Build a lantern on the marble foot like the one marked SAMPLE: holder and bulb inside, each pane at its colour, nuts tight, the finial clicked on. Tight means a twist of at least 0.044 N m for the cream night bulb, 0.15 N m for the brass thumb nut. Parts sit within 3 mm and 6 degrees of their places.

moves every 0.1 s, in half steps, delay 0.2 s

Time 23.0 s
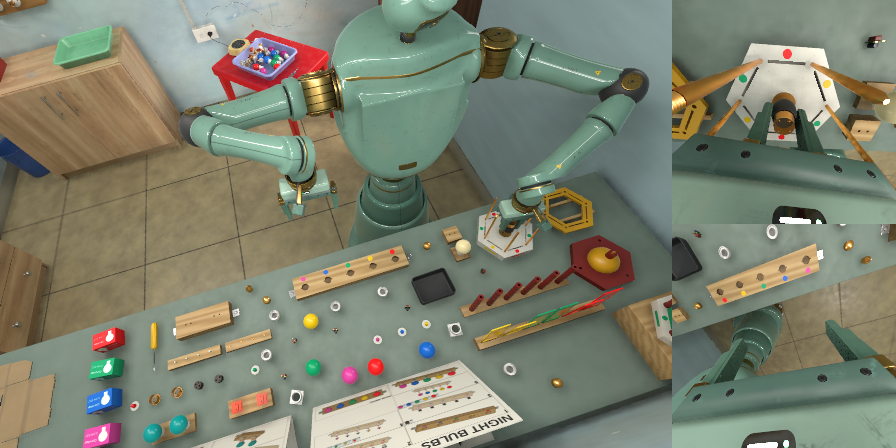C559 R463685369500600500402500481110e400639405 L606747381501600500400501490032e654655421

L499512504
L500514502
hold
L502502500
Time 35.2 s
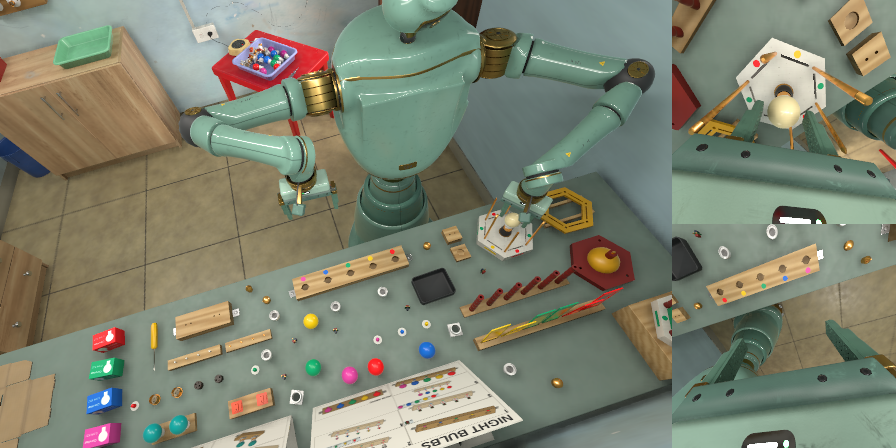C559 R463685369500600500402500481110e400639405 L606734381501600501423500564056e656651424

L508414489500494500500
L523438468502482500500
L535464448502470498500
L539488439500466498500e486486479
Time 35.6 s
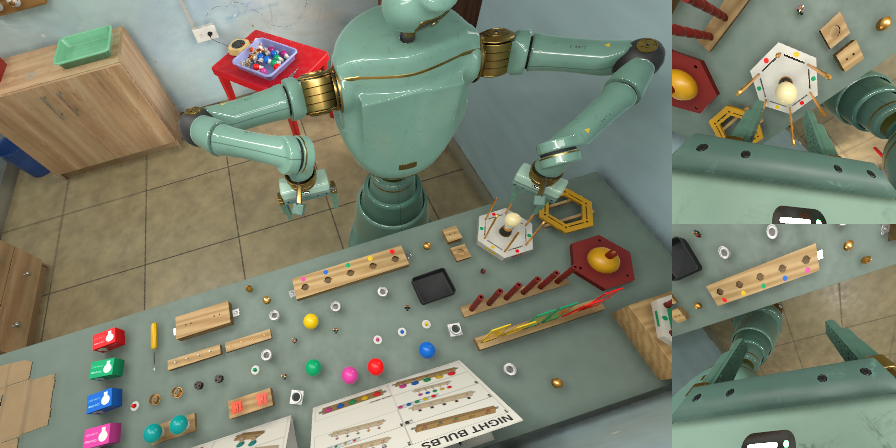C559 R463685369500600500402500481110e400639405 L608714380500600500420500560056e658642428

L542502437500466500500e488494479
L542504437500466500500e486502477
L544506436498464500500e485502474
L544510436498464500500
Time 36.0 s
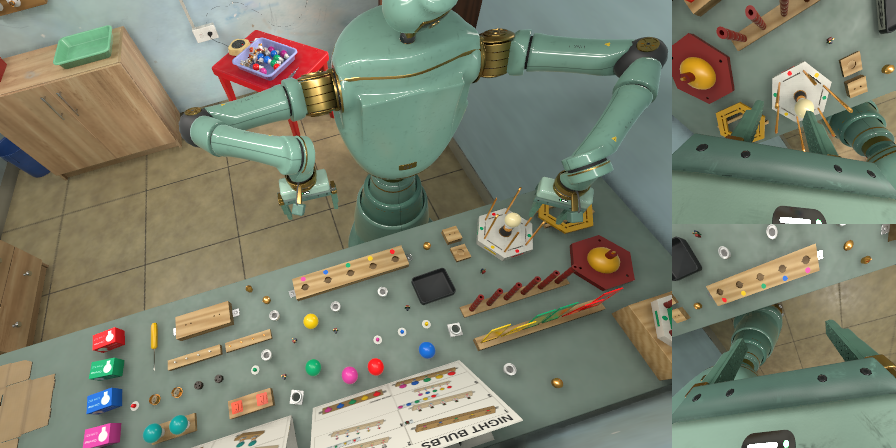C559 R463685369500600500402500481110e400640405 L618712365500600502406500535056e655640423

L542526435498464500500
L543544433498464500500
L544560436498464500500
L544568436498464498500
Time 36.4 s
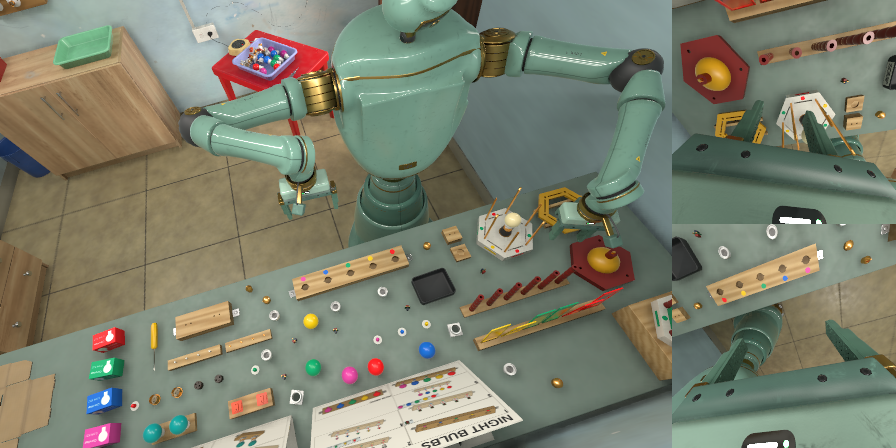C559 R463685369500600500402500481110e400639405 L628718350500600501400500508056e650643415

L533554452498472498500
L515526479
hold
L500500502498500500500
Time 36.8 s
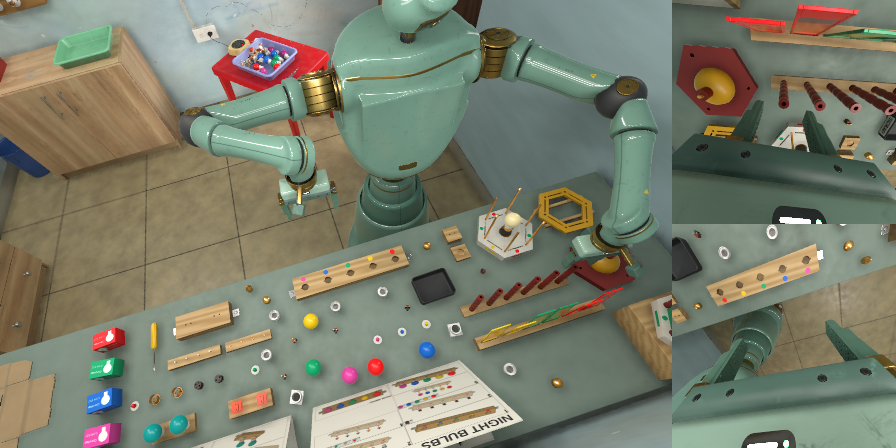C559 R463685369500600500402500481110e400639405 L635729340500600502401501489056e644650408

hold
L500510498500500500497
L500522498
L498530500500500500497
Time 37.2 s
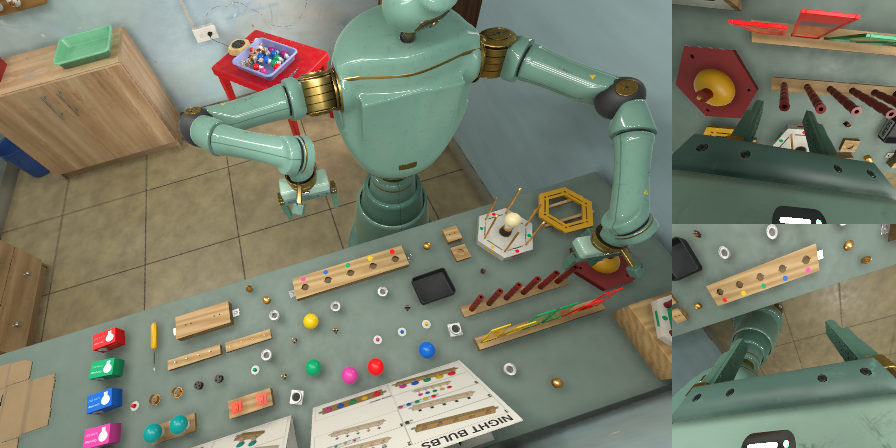C559 R463685369500600500402500481110e400639405 L635729340500600501401501489053e644651408

L500534500
L500534500498500500497
L500534500
L500526500500500500497
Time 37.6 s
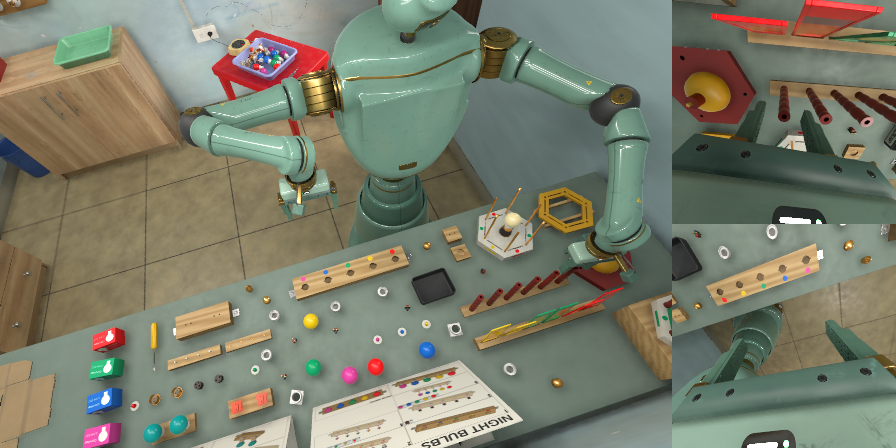C559 R463685369500600500402500481110e400639405 L634736340500600501401501489047e643654406

hold
L500500500500500500497
hold
L500498502498500500497
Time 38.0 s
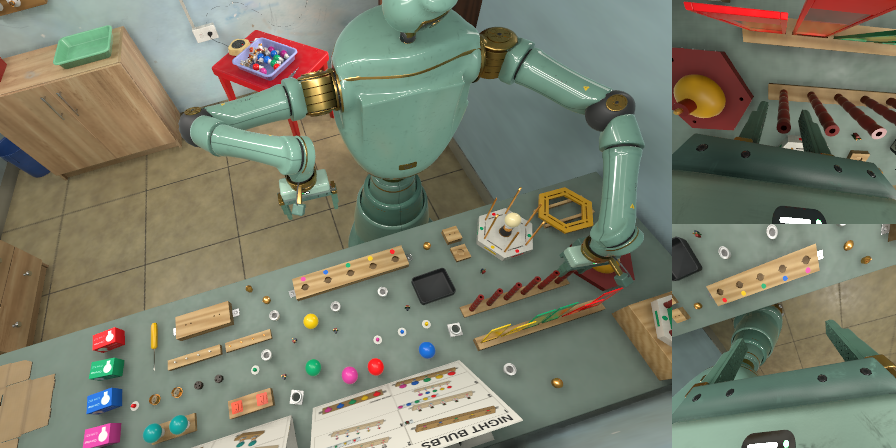C559 R463685369500600500402500481110e400639405 L634740340500600501401500489041e642657406

hold
hold
hold
hold
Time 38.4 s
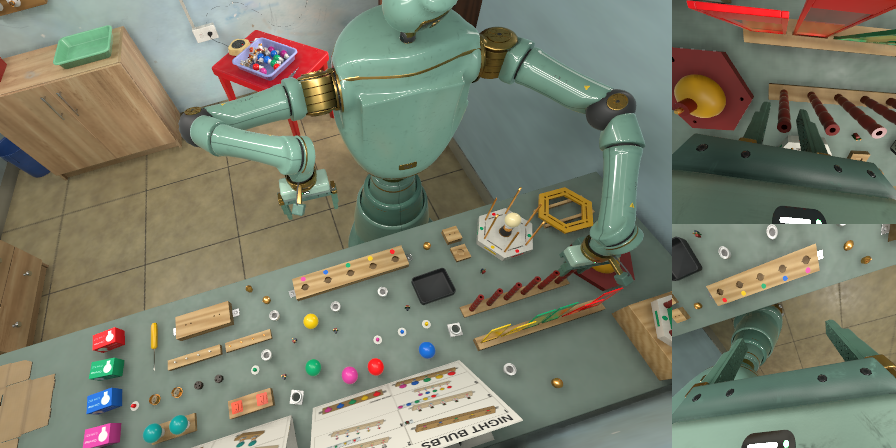C559 R463685369500600500402500481110e400639405 L634740340501600500401501489038e642657406

L500500500500500500462
hold
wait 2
L500494500
L500468502
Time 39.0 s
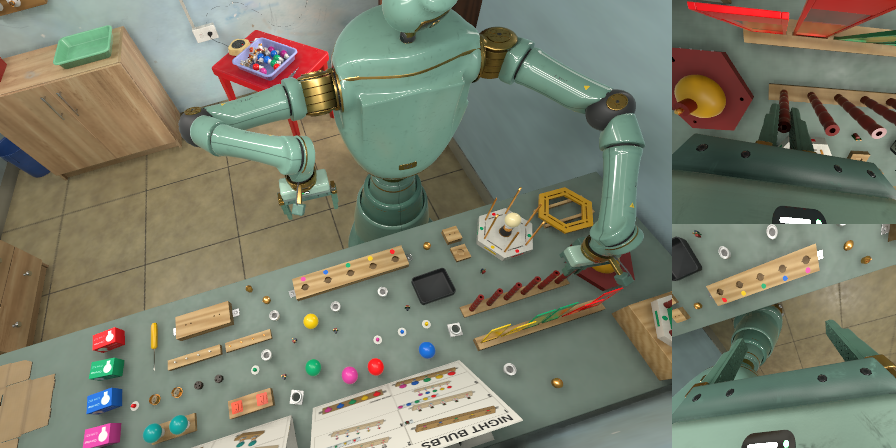C559 R463685369500600500402500481110e400639405 L634740340501600500401501489015e642657406

L499436506e512458509
L492420519
L483414533
L476414548
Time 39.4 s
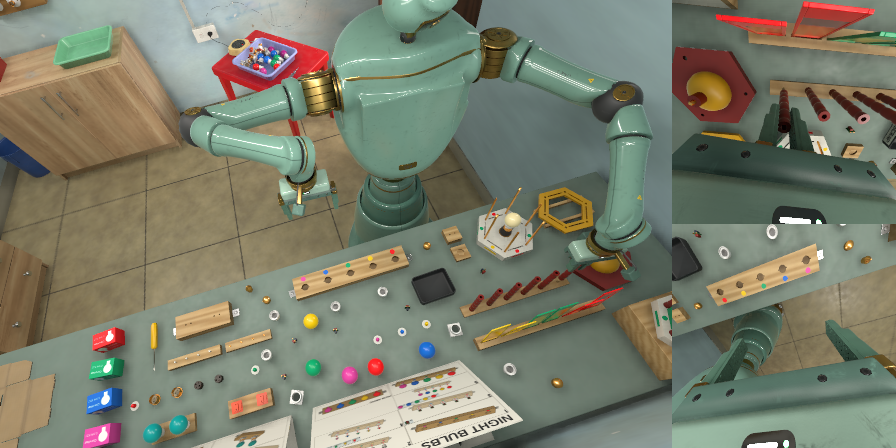C559 R463685369500600500402500481110e400639405 L634729341501600500401501489015e645649409

L472418557
L468418563
L468416565
L468416565e515450544
